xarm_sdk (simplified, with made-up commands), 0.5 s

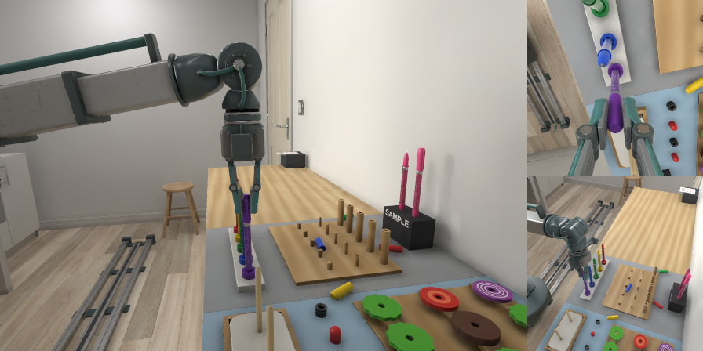R 744 -100 976, 0 0 -100, 99 -17 1, 14. Base. Camera 701 -599 1141, 15 96 -22, 99 -15 -2
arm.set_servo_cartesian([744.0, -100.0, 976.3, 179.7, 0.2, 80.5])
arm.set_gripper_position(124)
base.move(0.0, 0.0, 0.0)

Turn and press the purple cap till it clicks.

arm.set_servo_cartesian([744.8, -99.8, 976.9, 180.0, 0.2, 80.4])
arm.set_gripper_position(0)
